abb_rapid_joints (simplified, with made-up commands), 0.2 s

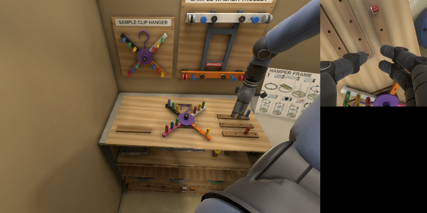R joints -5 131 -40 121 -33 18 -2, 404 -724 971, -4 4 -100, -46 88 5, 20, tips 0 -22 176, 15 21 178, -15 20 178. Torso joints 721. Base. Head -32 41. Camera 136 -68 1544, 63 -39 -67, -53 -85 -1
MoveAbsJ [-5.0,131.1,-40.5,121.4,-33.0,17.7,-2.0], v10, fine, tool0;
g_MoveTo 20.0;
Set_thumb [0.0,-22.0,176.2];
Set_index [15.2,20.6,178.0];
Set_middle [-15.2,20.4,178.2];
Set_torso [721.1];
Set_base [0.0,0.0,0.0];
Set_head [-32.2,41.3];

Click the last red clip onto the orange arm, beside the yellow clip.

MoveAbsJ [-0.5,131.3,-48.3,122.6,-30.9,15.2,-0.1], v300, fine, tool0;
g_MoveTo 20.2;
Set_thumb [0.0,-22.3,176.3];
Set_index [15.2,21.3,178.1];
Set_middle [-15.2,20.8,178.4];
Set_base [0.1,0.1,0.0];
